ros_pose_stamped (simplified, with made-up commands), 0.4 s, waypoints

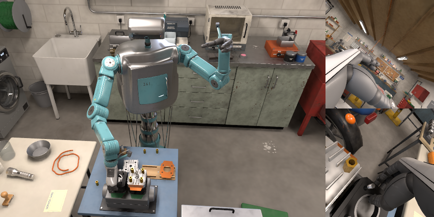R 605 -371 933, -24 10 -97, 87 -43 -26, 21, tips 15 28 124, 22 63 126, 5 64 125. L 513 151 1552, 27 -96 5, -92 -28 -27, 96, tips 15 12 123, 21 -106 124, 4 -106 125. Base. Camera 1383 -418 2015, -73 28 -62, 36 93 0
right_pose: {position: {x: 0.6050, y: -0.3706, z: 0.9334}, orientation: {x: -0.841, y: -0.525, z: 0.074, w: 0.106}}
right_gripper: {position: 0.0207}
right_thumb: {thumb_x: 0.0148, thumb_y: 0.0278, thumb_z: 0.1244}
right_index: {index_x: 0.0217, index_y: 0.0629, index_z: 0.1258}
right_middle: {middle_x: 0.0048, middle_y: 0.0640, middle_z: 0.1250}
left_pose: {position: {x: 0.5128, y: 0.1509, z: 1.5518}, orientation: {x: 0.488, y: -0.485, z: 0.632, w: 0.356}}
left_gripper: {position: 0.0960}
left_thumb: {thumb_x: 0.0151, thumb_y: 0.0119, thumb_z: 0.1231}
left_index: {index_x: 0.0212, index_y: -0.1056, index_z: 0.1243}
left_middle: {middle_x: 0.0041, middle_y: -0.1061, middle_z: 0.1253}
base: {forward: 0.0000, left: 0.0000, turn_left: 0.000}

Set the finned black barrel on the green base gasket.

right_pose: {position: {x: 0.6046, y: -0.3706, z: 0.9315}, orientation: {x: -0.841, y: -0.525, z: 0.075, w: 0.108}}
right_gripper: {position: 0.0058}
right_thumb: {thumb_x: 0.0204, thumb_y: 0.0643, thumb_z: 0.1079}
right_index: {index_x: 0.0196, index_y: 0.0384, index_z: 0.1156}
right_middle: {middle_x: 0.0048, middle_y: 0.0538, middle_z: 0.1213}
left_pose: {position: {x: 0.5118, y: 0.1515, z: 1.5521}, orientation: {x: 0.488, y: -0.485, z: 0.632, w: 0.356}}
base: {forward: -0.0001, left: 0.0001, turn_left: 0.000}
